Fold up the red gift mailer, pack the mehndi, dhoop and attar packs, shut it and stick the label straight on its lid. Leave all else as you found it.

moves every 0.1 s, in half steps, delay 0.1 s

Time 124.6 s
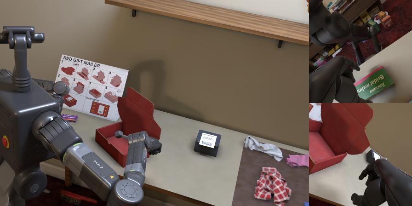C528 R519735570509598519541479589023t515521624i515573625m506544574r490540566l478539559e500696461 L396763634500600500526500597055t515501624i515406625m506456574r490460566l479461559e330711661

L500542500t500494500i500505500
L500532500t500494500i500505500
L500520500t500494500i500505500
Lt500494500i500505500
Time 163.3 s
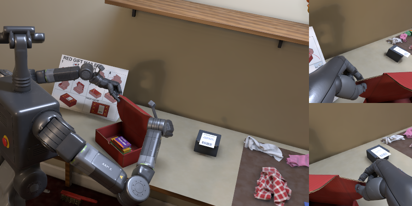C528 R528725611465571561587500550000t516544623i516557624m506544571r490540563l479539557e506720497 L478725673553571454434500425000t515461624i517448625m506457570r490460563l479461557e359709668

R495500496502508499500m500500497r500500497 L495500496499492498500m500500497r500500497l500500498
R490500492500516500500m500500497r500500497l500500498 L492502491499484498500m500500497r500500497l500500498
R486502490500522500500m500500497r500500497l500500498 L487502487500478500500
R482502490500526500500e492512498 L486502485501474502500m500500497r500499497l500499498
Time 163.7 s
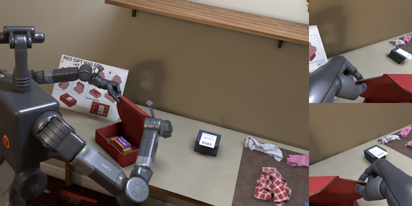C528 R527725610471571565591500541000t515544623i516557624m506544568r490540560l479540554e505722496 L477725671558571459442500419000t515461624i517448625m507457567r490460559l479460554e358710668

R479502489500530500500m500500497r500501497l500501498e492516505 L487502482500470500500
R478502490500532500500e488522515 L487502480500468500500
R475504494500534500500t503513495m500500497l500501498e486526523 L488504477500466500500m500499498r500499499l500499498
R472504496500534500500t504513495m500501498r499501499 L490504473500466500500
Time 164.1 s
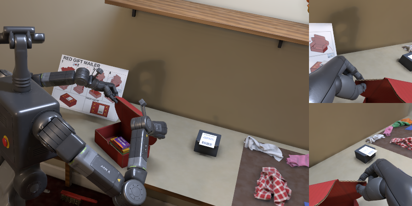C528 R523725608490571570599499515000t513545623i516558625m506544564r490541557l478541552e503726498 L474725668566571476465500406000t513460623i517448625m507456564r490459557l478459551e357714666

R467504500500532500500 L494504468500468500500
R464504503500532500500t505511496i503485494m500501499r500502499l500501499 L498504463500468500500t505487495i503517493m500499499r499499499
R463504509501532502500 L503504460500468500500
R462504514501530502500t507507497i503482493 L507504458497470499500
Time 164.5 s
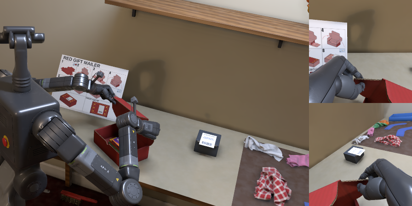C528 R519725607506571571600499493000t512550621i516561625m506545563r490542556l478542551e499732507 L473725665570571491487501401000t512457622i516445626m507455563r490458556l478458551e364719663

R458506519498528501500t507504498i502482493 L512506455497472499500t507491497r500499500e564522481
R455506523498526501500 L515506453500474500500
R461508524501520502500 L516508457500478500500
R465512524504514500500 L516512462499484498500
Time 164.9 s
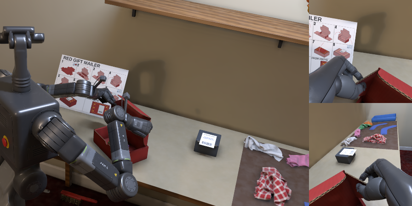C528 R512725610520570569596500473000t516545622i516559625m507545563r490543556l478542550e495736520 L474725657571570506507500400000t516460624i516446626m507455562r490457556l478458551e376724659

R468518513508508497500t503510496e482514513 L506518464499492491500
R467526500512500497500e484518482 L492526465500500486500
R465536489518494496500e480526453 L483536466501506483500t500486495i504520492
R464544485520492494500t499511496i503483494e476528435 L477544467502508480500
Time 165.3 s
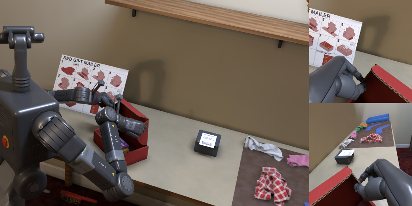C528 R507728609526562574595499468000t518544623i516560625m507545563r490543556l478542550e491740518 L472727652578562511513501401000t518461624i516445626m507455562r490457556l478458551e374729656

R465554482521490496500e472526425 L474554467501510478500
R468560482521490496500e471522419 L475560471499510479500
R471566483520492497500e468518423 L479566473499510479500
R474566485520494497500e468512430 L481564477498508478500
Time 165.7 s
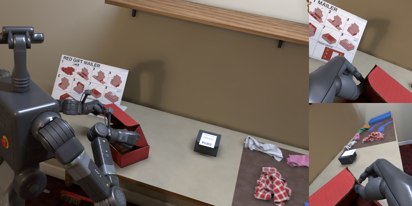C528 R501736604527547584596499471000t516543623i516560625m507545563r490543556l478542550e485744502 L466736647588547509510502401000t516462624i516445626m507455562r490457556l478458551e359734652

R479568489520494497500e469510439 L485568479497506480500
R482570490517494497500e472508447 L488570481498506482500
R486566492512494500500t503514495e478504462 L492564486498506489500e463520471
R491560496506496501500e486502474 L494558490497506495500e470522467
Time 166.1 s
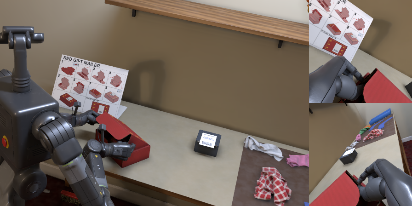C528 R498747600527534590596499471000t514542624i516560625m507545563r490543556l478542550e479746491 L462747645593534509509501400000t514463624i516445626m507455562r490457556l478458551e349739646

R496542500501496502500 L500542493497504499500
hold
R499512506
hold
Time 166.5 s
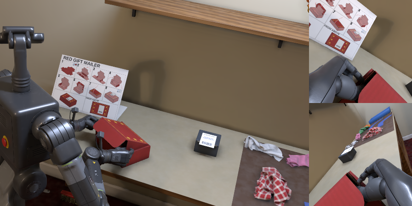C528 R497751600528533590596499471000t514542624i516560625m507545563r490543556l478542550e478746489 L461751644594533509509501400000t513464624i516445626m507455562r490457556l478458551e347741643

Rt504512496i502487496 Lt504485495i503517493
Rt501505499i500495499 Lt502494498i501506498
Rt500499500i499500500 Lt500501500i500499500
Rt500499500i500501500 Lt500501500i500499500
Rt500499500i500501500 Lt500501500i500499500
Rt500499500i500502500 Lt500502500i500499500
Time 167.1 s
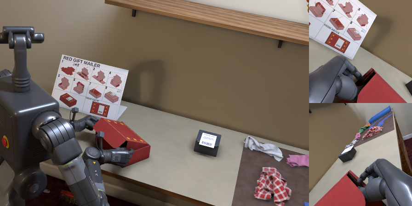C528 R497751600527533590596500472000t514539624i516562625m507545563r490543556l478542550e478746489 L462751644594533508509500400003t513466625i516443627m507455562r490457556l478458551e347741643

Rt500494500i500505500m500500501r500500501l500500501 Lt500504499i499495499m500500501r500500501l500500501
Rt501489500i500507500m500498504r500500503l500498504 Lt501508499i499489498m500501505r500501502l500501504
Ri499507500m500499506r500499503l501497504 Lt502505500i499489498m500502507r500502506l500501503
Rm500500506r500498506l500499503 Li499493499m500501508r500501504l501502505
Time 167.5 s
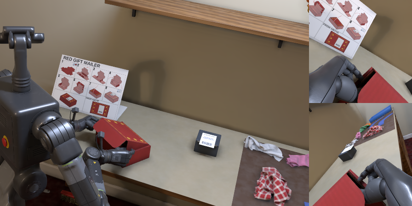C528 R497752600526534590596500473010t514531624i516568625m507544565r490542558l478541553e478746489 L462752644594534507508500400012t514472624i515435625m507456566r490458558l478459553e347741643

Ri499500500m500500506r500499504l500500502 Li500500501l500500503
Ri500496500m500499505r499500504l500500502 Li500503501m500501503r500500502l500500503
Ri500495500r500500502 Lm500500502
Rm500500502r500500502l501500502 Lm499500502r500500502
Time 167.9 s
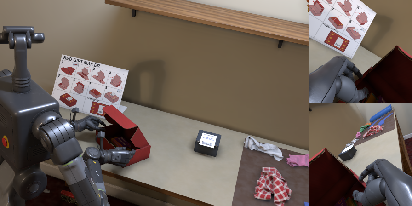C528 R497752601526534590596500473013t515528624i515569625m507543573r490541563l478540556e478746489 L462752644594534507507500400013t515473624i515433626m507457572r490459562l478460557e347741643

R499502498r500500502 L498502501i500501500r500500502l501500501
R498498485l500500502 L485498502i500501500m500500501r500500502
R497492469t501501500i500498500r500499502l500499502 L467490504t500502500i500498500r500500502
R504482443499498498500t501504499i501496499r500499501 L442476513502504503500t500508500i500493500l500501501
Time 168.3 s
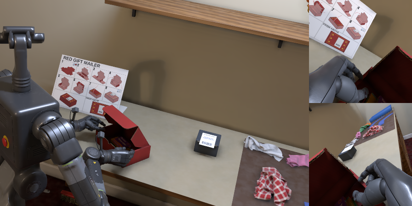C528 R497751598526534590596500473012t515528624i515566625m507543574r490541565l478540558e478745486 L460751644594534507507500400013t515473624i515433626m506457574r490459565l479460558e344739644

R515476427493492497500t500501500i500499500 L428462524505508508500t500513500i500487500r500501501
R531476443480474491500e563406420 L441440527515526521500t500511500e430394565
R542480473465456482500e586380437 L467420523526544538500
R548486498457446477500e584376457 L488410519531554549500
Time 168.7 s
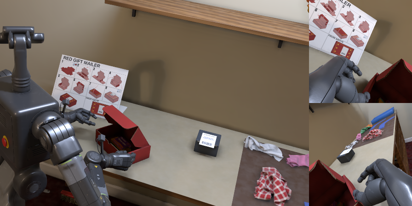C528 R500746586516542589599493486010t515529624i516565625m507543574r490540566l478539559e490727471 L447741648590544498494508401032t515485625i515421626m506457574r490460566l478461559e330719656

R545490507457446480500e567388475 L497414511531554549500
R541490510457446480500e554400488 L500416507530552547500
R540490511458448479500e542414500 L500418504529552546500
R539490513458448479500 L519424493529548543500
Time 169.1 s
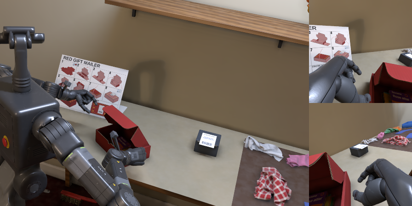C528 R509745587490571570592479534010t515529624i515565625m507543574r490540566l478539559e502706468 L446721650560578481448520417033t515486624i515420626m506457574r490460566l478461559e329696666

R537492514460448480500 L547436473533544538500
R539492513460448480500 L573456454535536533500
R537492514460448480500 L589476442530522521500
R533492519464448476500 L599490436526514512500
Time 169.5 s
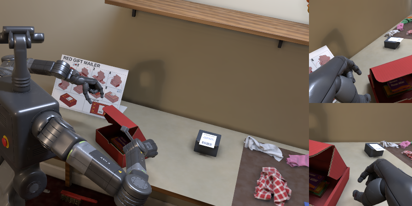C528 R516743589481588544572482566010t515529624i515565625m507543574r490540566l478539559e509695474 L456712643538592487426522437033t515486624i515420626m506457574r490460566l478461559e357694673

R530498533475442468500 L606494432527512509500e672494489
R528506544491440463500 L609494429529510508500e667484473
R523512552507442462500 L606494429528510506500e653480458
R520514554516444462500 L599496431525510506500e631474453
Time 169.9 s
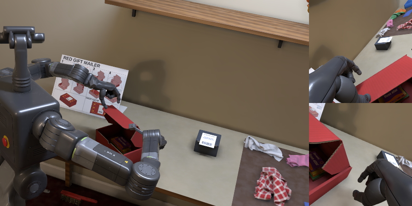C528 R523743596489596525535480592010t515529624i515565625m507543574r490540566l478539559e514694485 L478710629530595503419527448033t515486624i515420626m506457574r490460566l478461559e391691667

R518514552520450464500 L571498451519508504500
R518514548519454467500 L544498468511504503500
R516514549519456467500e495552541 L526500481507502500500
R518514552521454466500e486576549 L513500490
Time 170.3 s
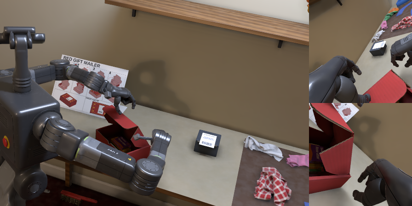C528 R528746607502593536494464593010t515529624i515565625m507543574r490540566l478539559e515700494 L492709620527595513416530456033t515486624i515420626m506457574r490460566l478461559e406688660

R516520552519452467500e480582562
R499534559518454468500
R480550567516462473500 L497502502
R470552554510476482500
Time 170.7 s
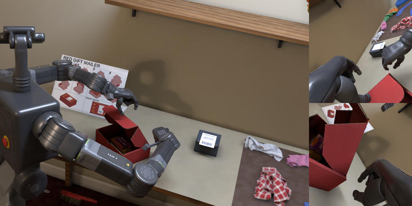C528 R530751620508586550456458579010t515529624i515565625m507543574r490540566l478539559e510716509 L493709619527595514416531456033t515486624i515420626m506457574r490460566l478461559e407687660

R470540535
R481522514502500496500
hold
hold
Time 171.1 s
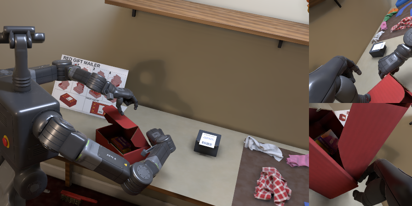C528 R526758626509584554449458575010t515529624i515565625m507543574r490540566l478539559e508720513 L493709620528595514416531456033t515486624i515420626m506457574r490460566l478461559e407687660

R500500500
R497502499 L497504499
R482504497 L495510496
R467508492 L493520493
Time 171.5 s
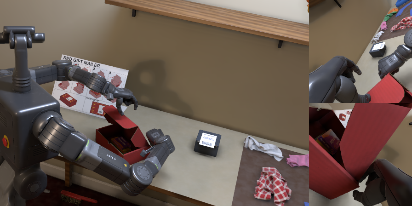C528 R525758626509584554449458575010t515529624i515565625m507543574r490540566l478539559e508720512 L493710619528595514416531456033t515486624i515420626m506457574r490460566l478461559e406688660

R472508494 L489526490501500497500
R488504496 L488528489502500496500
Rt501500500 L486536490503500493500
L482544486505500492500
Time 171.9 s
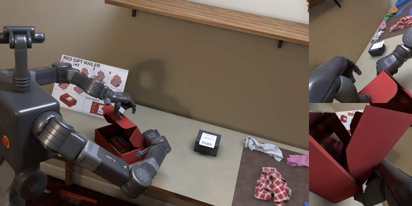C528 R521759625509584554449458575011t514529624i515565625m507543574r490540566l478539559e508720510 L491716617530594516416534457033t514486624i515420626m506457574r490460566l478461559e406692660

L480548487507500489500
Rt502500500 L483546487506500487500
L486548490506500487500t501502500e487532499
L489548493508500486500e487530499
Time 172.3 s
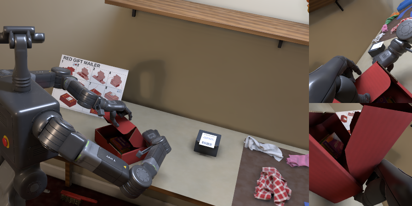C528 R521759625509584554449458575011t515529624i515565625m507543574r490540566l478539559e508720510 L488725615538590520420543458033t514486624i515420626m506457574r490460566l478461559e403699660

R498502501 L492548495508502486500t501502500e487530499
L496546498507500489500
L499540503505500490500t501500500
Rt502501500 L502538503504500491500t501499500
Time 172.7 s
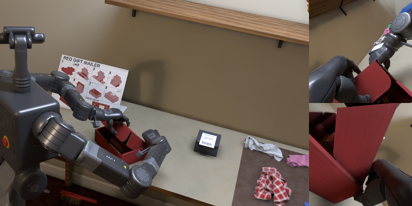C528 R521759625509584554449458575011t515528624i515565625m507543574r490540566l478539559e508720510 L487733614546586524424552461035t515488624i515420626m506457574r490460566l478461559e401706659

L503536505
L502538503500500500500t501498500
L500536500499500503500
Rt503502500 L496538498498500504500t501497500m499499503e498510497
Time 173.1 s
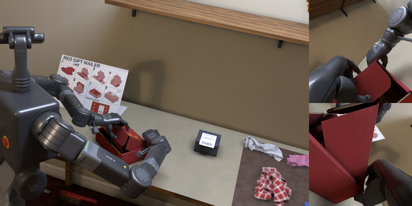C528 R522759625509584554449458575012t514528624i515565625m507543574r490540566l478539559e508720510 L487739614547585524425553461036t515489624i515420626m507457571r490460566l478461559e399710658

L495538496497500507500
L496534498t501496501
Rt504503500 L499524498m500499505
L501514502t501494500i501504500m500499504
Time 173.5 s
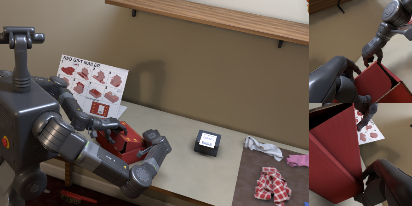C528 R522759625509584554449458575012t514528625i515565625m507543574r490540566l478539559e508720510 L485744613546586524424551461037t515489625i515419626m506457572r490460566l478461559e399711657

Lt501491499i501509499m500500501r500499498l501500499
Rt504504499i499499500 Lm500500499r500500497l501500498
Rt505504499 Lt500493499m500500498r500500497l501500497
L501520502t500492499r500500497
L501524502498500504500t500493500i500505500r500499499
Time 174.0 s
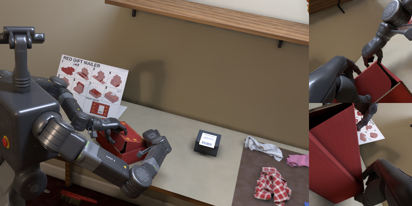C528 R522759625509584554449458575010t514529624i515565626m507543574r490540566l478539559e508720510 L485744613546586523424551461036t515489624i515420625m506456569r490460562l479461557e399711657

L498522501492502517500t500497500i500502500m500500501r500500501l500500501
L494520501486504530500t501501500i501500500
Rt505503500 L493518500483504537500t501502500i501501500e505474508
L490516499481504538500t500502500e509470506
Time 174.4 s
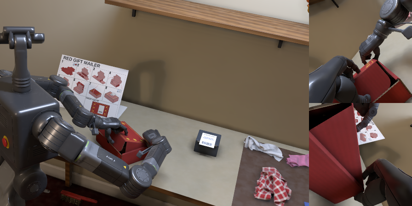C528 R522759625509584554449458575010t514529624i515565626m507543574r490540566l478539559e508720510 L484744612533593516416537459039t515489624i514414624m506456570r490460563l479461557e400708659

L490522499483504534500t500502500i501504501
Rt505503500 L489530497486502530500t500504500i502504501
L488542496490500525500t500509500i502499502m500500502r500500501l500500501
R496500500t505501500i500502500 L485552495492500521500t500507500m500500503r500500502
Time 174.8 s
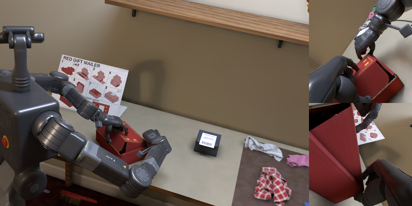C528 R522759625509584554449458575011t514528625i515565626m507543574r490540566l478539559e508720510 L483744611520598509412522458050t515494624i513404623m506456571r490460564l479461558e401705659

R503484493t505500500i500504500 L486558497i504506503m500500503l500500502
R512462485498502501500t505499500i500504500 L489560497i505513504
R526432470499510503500e525454461 L489564497i505517505r500500501
R536416456499518506500i500501500 L489568497i505519505m500502504
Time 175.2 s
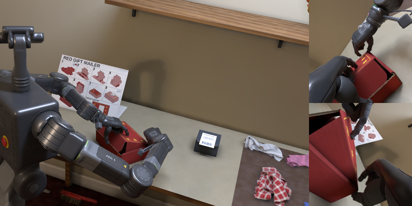C528 R524750622510584553451458576015t519527625i515569626m507544574r490540566l478539559e510715506 L482745611520597509412523458058t515498624i512397623m506455571r490460566l479461560e401706659

R502508503500500500500t500500499i500499500 L504504502500500500500t500502500i505520505
Rt497499500 Li506522504
Rt496499500 Lt500501500i505522503
R503496501
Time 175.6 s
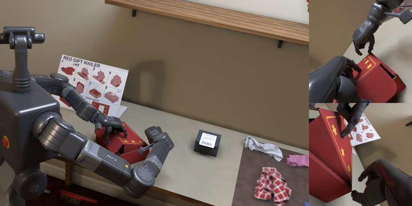C528 R525751622510584553451458576015t517526624i515568626m507544574r490540566l478539559e510716506 L483745612522597510412524459049t515500624i518416627m506457575r490460566l479461560e401707659

Li501503500m500499499
Li500501500
Li500499499
Rt500501500i500498500 Li498498499
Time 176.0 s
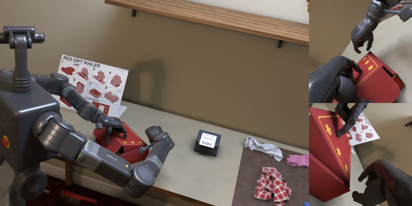C528 R524751622510584553451458576015t515526624i515568626m507544574r490540566l478539559e510716506 L483745611521597509412523458050t515500624i518416627m506456574r490460566l479461560e401706659

R496508500t500503499i500497499 L499496498i497500499
R492516503500502500500t500501500i500499500 L497484499t500494501
R488526503500504500500t500502500i500497500 L499468498501500497500t500490501i499504500m500500498r500500498l500500498
R483534503500504500500t500508498i501491498m500500498r500500498l501501499 L500458496502500496500m500500497r500500497e509476504
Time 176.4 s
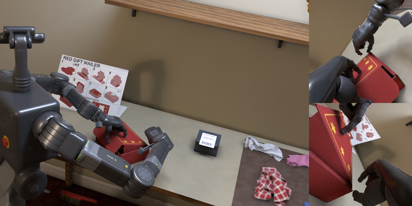C528 R523754623511584553452457577012t515528624i515566625m507544574r490540566l478539559e509717506 L483742611521597509412523459046t515496625i515416626m506456574r490460565l479461559e401705659

R484532501500504500500t500499500i500499500m500500499r500500499l501500499 L501452490505502492500t500492500i500505500m500500497l501500497e511474503
R486526497t500499501m500500501r500500501l500500501 L500452486505504490500t501492499i500506499m500500497r500500497l501499498e512478500
R491516496r500500501l500500501 L499462487504502491500t501491499i500508499m500500497l501499498e510484501
Rt502499501 L498474489503502493500t501489499i501510499m500500497r500499498l500499498
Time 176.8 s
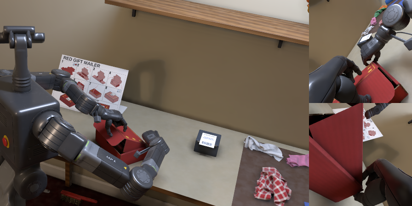C528 R521759622511584553453457578011t514528625i515564625m507544574r490540566l479539560e508719506 L483731609527595512413530461029t515484624i516425625m506456569r490460562l479460556e404700659

L500486496502502496500t500501500i500496500m500500505r500499504l500501504
R497502499t502500500 Lr499499504
hold
Rt502501500 L497502499m500500501r500501501
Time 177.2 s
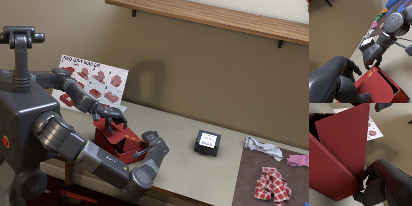C528 R521759622511584553453457578011t515528625i515564625m507544574r490540566l479539560e508719506 L483730608529595513413531462033t515486624i515420625m506456574r490459565l479461560e404699659

hold
L491510496r500501501
L482520494499500503500
Rt501501499 L485524498500500500500
L494524501502500492500t500499500i500501500
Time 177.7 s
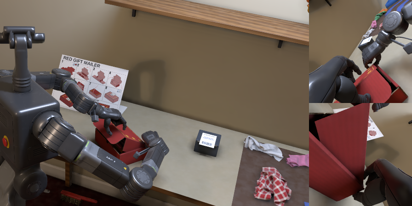C528 R521759622511584553453457578010t515529625i515564625m507544574r490540566l479539560e508719506 L481733608528595513413531462034t515486624i515420625m506456574r490460566l479461560e403701659

L500522504504500488500t500496500i500503500l500500499
L504520507506500487500t500491499i500509499m500500498r500499498l500500498
L508516509506500487500t501486498i501513498m500500497r500500497l501500497
L511514510506500487500t501485498i501512498m500500497r500500497
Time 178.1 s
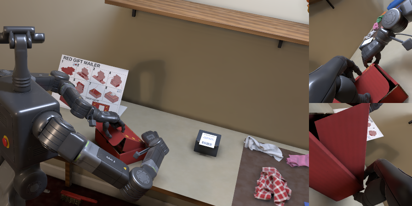C528 R521759622511584553453457578010t515529624i515564625m507544574r490540566l479539560e508719506 L482736609536592515416539463027t515482624i515426625m506456573r490460565l479461559e401705659

L512512511506498487500t500495499i500502500m500500497r500500497l501499497
Rt501500501 L513514513505500490500t500496500i500501501m500500497r500500497
Rt501501501 L515514517503500493500t500496500i500501501m500500497r500500497l500500498
L518512517503500493500t500497500i500501500m500500497r500499498l500499498e498498501
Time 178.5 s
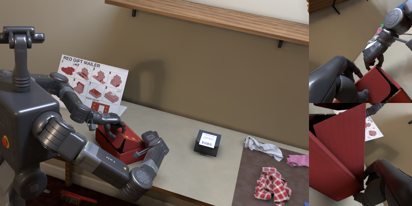C528 R521759622511584553453457578011t515528624i515564625m507544574r490540566l479539560e508719506 L485738611543589519419547465019t516477624i516431625m506456569r490460561l479460555e399707659

L516508514t499498500i499499500
Lt499499500i499497500l500499500
Lt499504501i499493501m500501507r500501506l500501505
Lt500506501i500493501
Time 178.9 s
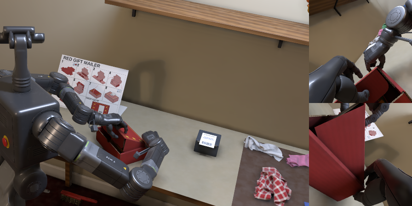C528 R521759622512584553454457578011t514528625i515565625m507544575r490540566l479539560e508719506 L487738612545587519420549465021t515479624i515430625m506456567r490459560l479459554e399706659

Rt503502499 Lm500500506
Lt499502500l500500502
hold
R498502501 L498502501500500500500t499498500
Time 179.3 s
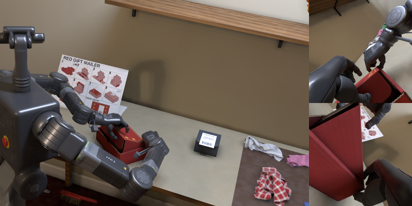C528 R521759622511584553454457578010t514529624i515565625m507544575r490540566l479539560e508719506 L487738613545587519420549465031t516486625i515424626m506457574r490460566l478461559e399706659

Rt503501500 Lt499497500
Lt499496500
Ri499500500 Lt498495500
Lt498494499
